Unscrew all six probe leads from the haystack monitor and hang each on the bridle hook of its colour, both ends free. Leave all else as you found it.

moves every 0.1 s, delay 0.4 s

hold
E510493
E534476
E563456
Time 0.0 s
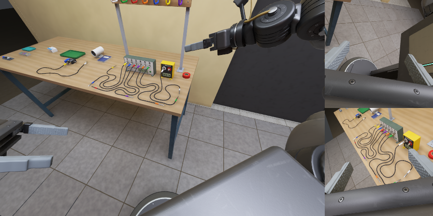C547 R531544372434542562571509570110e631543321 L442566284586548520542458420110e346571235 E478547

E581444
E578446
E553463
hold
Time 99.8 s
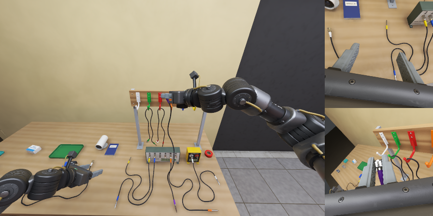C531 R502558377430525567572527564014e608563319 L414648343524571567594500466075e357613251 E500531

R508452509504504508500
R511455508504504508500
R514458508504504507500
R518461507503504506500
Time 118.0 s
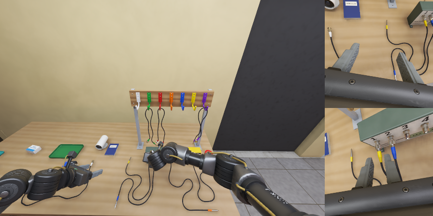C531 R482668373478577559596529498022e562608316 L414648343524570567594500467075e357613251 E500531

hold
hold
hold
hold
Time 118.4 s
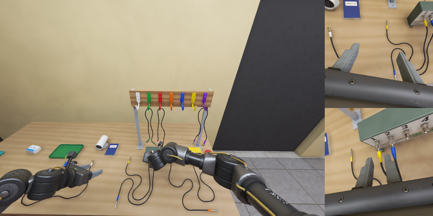C531 R482668373478577559596529498022e562608316 L414648343524571567594500467075e357613251 E500531

hold
R496513510500500503500
R493525519500500506500
R493527521
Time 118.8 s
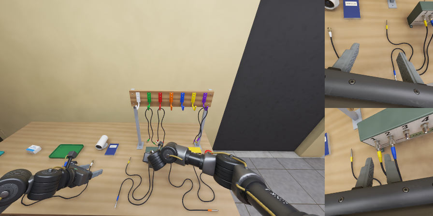C531 R482668373478577559596529498022e562608316 L414648343524570567594500467075e357613251 E500531

R494521517
R494517514
R494516512
R496510508
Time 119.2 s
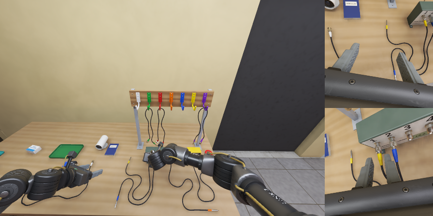C531 R480673376475577559595532498022e560608316 L414648343524570567594500467075e357613251 E500531

hold
hold
hold
R501500499500500500478
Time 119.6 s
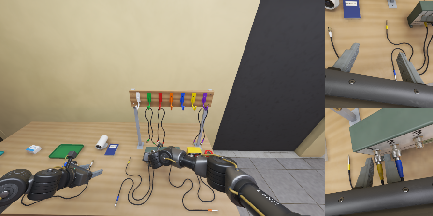C531 R478680382474576559594534498022e553609315 L414648343524571567594500467075e357613251 E500531

hold
R500500500
hold
hold
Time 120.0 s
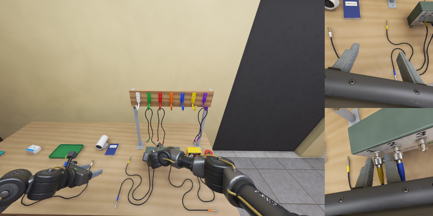C531 R478681383474576559594534498022e552609314 L414648343524570567594500467075e357613251 E500531

hold
hold
hold
hold
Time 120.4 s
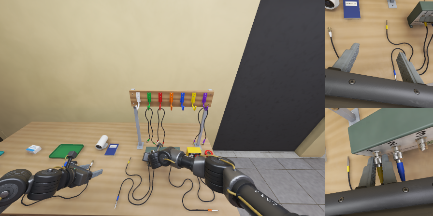C531 R478681383474576559594534498014e552609315 L414648343524570567594500467075e357613251 E500531

hold
hold
R500501500500500493500
R501501500500500486500
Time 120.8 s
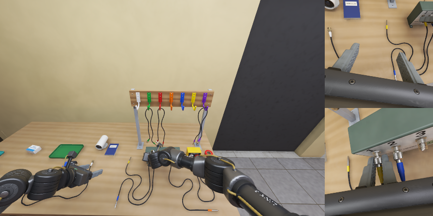C531 R478681383474576559594534498014e552609314 L414648343524570567594500467075e357613251 E500531

R501501500500500482500
R501501500500500481500
R501501500500500481500
R501500500500499482510
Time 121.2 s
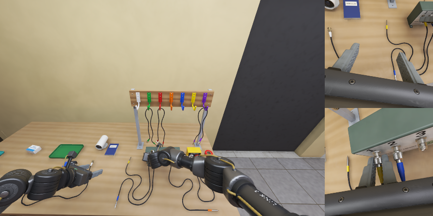C531 R478681383476577559595531498014e551609315 L414648343524570567594500467075e357613251 E500531

R500500500500499488504
hold
hold
hold
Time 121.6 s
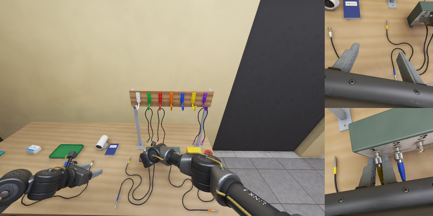C531 R478682383496581559600507497014e537604314 L414648343524570567594500467075e357613251 E500531

hold
R500499500500500501500
R499497500500500508500
R500494501500500514500
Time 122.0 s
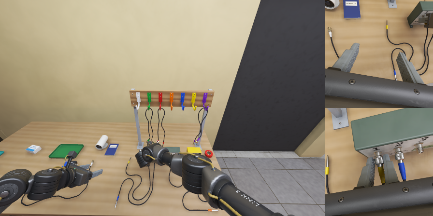C531 R479682383504581559600496498018e530602311 L414648343524571567594500467075e357613251 E500531

R504493501500500516500
R508496501500500513500
R505506500500500507500
R502516501
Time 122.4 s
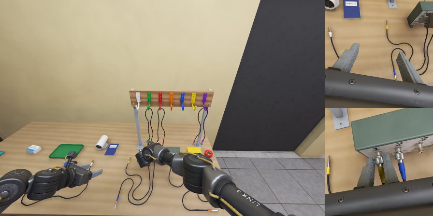C531 R479681383501581559600500498018e532603313 L414648343524570567594500467075e358613251 E500531

R500524501
R499525501 L501500501
R495516500
R491505500
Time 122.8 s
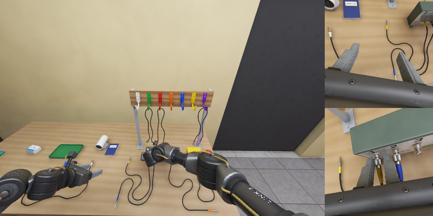C531 R479679383487580559599517498020e545605315 L414648343524571567594500466075e357613250 E500531

R491491500500500500500
R496482499 L499500499
R500475501
R501474501
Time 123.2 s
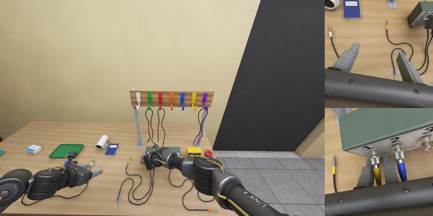C531 R478688384487580559599517498018e540608312 L414648343524570567594500467075e357613251 E500531

R505484500
R508495499 L498500499
R507508499 L499500499
R504517500
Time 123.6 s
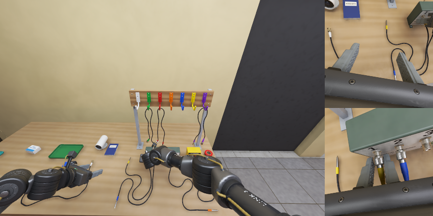C531 R477683383488580559599517497020e540606314 L414648343524571567594500466075e357613251 E500531

R500523500
R499524500
R495517500 L501500501
R491505500
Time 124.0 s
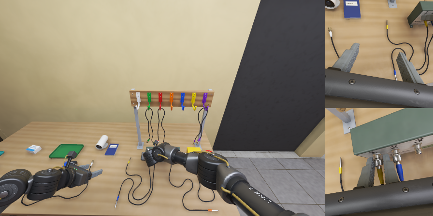C531 R479680384487580559598517498019e545605315 L414648343524570567594500467075e357612251 E500531

R492491500
R497482500
R500474501
R500474501
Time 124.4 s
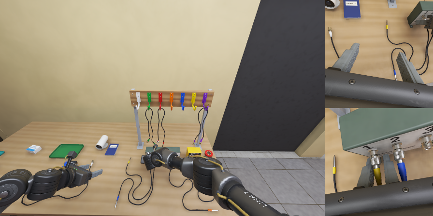C531 R478688384487580559599517498018e540608312 L414648343524570567594500467075e357613251 E500531

R505484500
R509495499
R508508499
R504518500
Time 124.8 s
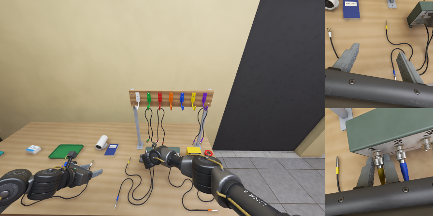C531 R477684383488580559599517497020e540606313 L414648343524571567594500466075e357613251 E500531

R500524500
R499524501
R495516500 L501500501
R491505500
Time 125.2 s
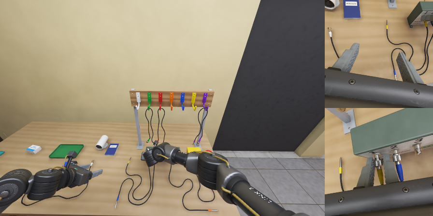C531 R479680384487580559598517498019e546605315 L414648343524570567594500466075e357613251 E500531

R492491500
R497482500 L499500499
R499474501
R501474501
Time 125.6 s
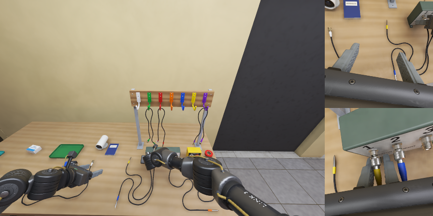C531 R478687384487580559598517498019e540608312 L414648343524570567594500467075e357613251 E500531

R505483500
R510494499
R509500499 L500500500
hold
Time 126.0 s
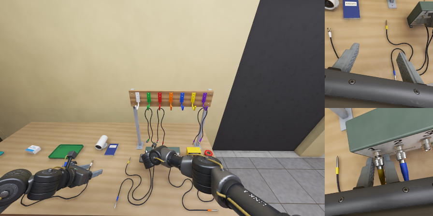C531 R477683383488580559599517498020e540606313 L414648343524571567594500466075e357613250 E500531

hold
R504501500 L502499500
R505501500
R504504500
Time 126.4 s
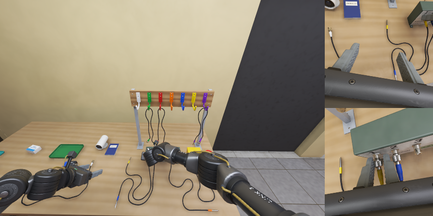C531 R480679383487580559598517498019e546605316 L414648343524570567594500466075e357613251 E500531

R503512500
R501520500
R501525501
R498522501 L500500500
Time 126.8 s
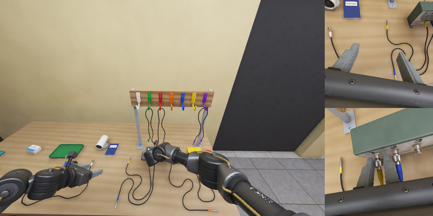C531 R480679383487579559598518498019e547605316 L414648343524570567594500467075e358613251 E500531

R493513500 L500500500
R491501500
R493488500
R498479500
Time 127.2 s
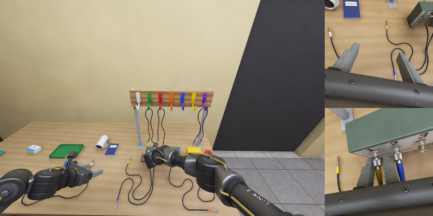C531 R479683384486579559598518499019e543607314 L414647343524570567594500467075e357613251 E500531

R500474501
R501477500 L499500499
R506487499
R508499499
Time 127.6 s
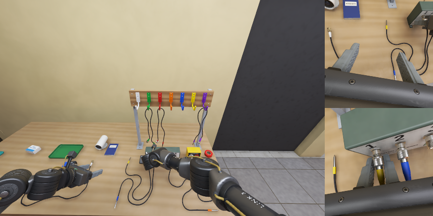C531 R476687383488580559599517498020e538607312 L414648343524571567594500467075e357613251 E500531

R507511500 L500500500
R502519500
R500524500
R498522500 L501500501
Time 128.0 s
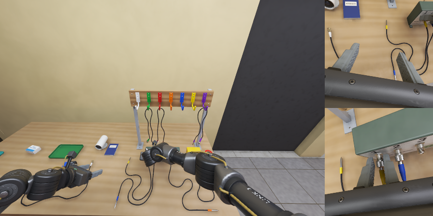C531 R478679383488580559599517498018e543605315 L414648343524571567594500466075e357612250 E500531

R493512500
R491500500
R493487500
R498480500
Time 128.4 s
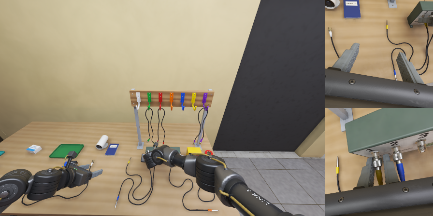C531 R479685384487580559598518498019e543607314 L414648343524570567594500467075e357613251 E500531

R499476500
R502479500
R507488500
R509499499
